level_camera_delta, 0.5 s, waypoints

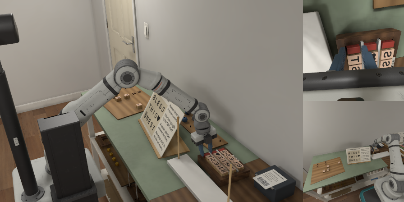R 210 912 1214, 14 99 5, 91 -15 38, 34. Base. Camera 978, -2 46 89, 100 5 0

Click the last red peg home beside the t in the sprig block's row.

R502496501493500516500 B500500500
